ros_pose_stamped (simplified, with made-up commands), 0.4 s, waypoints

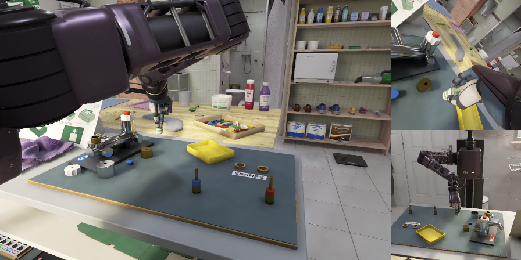R 582 -63 942, 5 -2 -100, 97 25 4, 13, tips 13 26 104, 21 51 105, 5 52 105, -9 36 47, -18 35 42. Base. Camera -114 -383 1155, 92 26 -30, 27 -96 -1
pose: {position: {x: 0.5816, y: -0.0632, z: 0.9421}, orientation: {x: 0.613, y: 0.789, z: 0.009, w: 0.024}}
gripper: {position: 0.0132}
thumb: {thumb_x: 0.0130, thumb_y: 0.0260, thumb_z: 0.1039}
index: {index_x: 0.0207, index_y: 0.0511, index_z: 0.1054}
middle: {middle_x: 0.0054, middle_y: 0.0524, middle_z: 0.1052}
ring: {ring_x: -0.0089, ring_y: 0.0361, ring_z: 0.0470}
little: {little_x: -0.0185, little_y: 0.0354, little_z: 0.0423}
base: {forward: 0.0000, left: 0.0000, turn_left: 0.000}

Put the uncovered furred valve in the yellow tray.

pose: {position: {x: 0.6296, y: -0.1993, z: 0.8993}, orientation: {x: 0.696, y: 0.716, z: 0.015, w: 0.045}}
gripper: {position: 0.0000}
thumb: {thumb_x: 0.0151, thumb_y: 0.0450, thumb_z: 0.0964}
index: {index_x: 0.0184, index_y: 0.0406, index_z: 0.1016}
middle: {middle_x: 0.0046, middle_y: 0.0417, middle_z: 0.1001}
ring: {ring_x: -0.0091, ring_y: 0.0363, ring_z: 0.0470}
little: {little_x: -0.0182, little_y: 0.0354, little_z: 0.0423}
base: {forward: -0.0002, left: 0.0000, turn_left: 0.000}
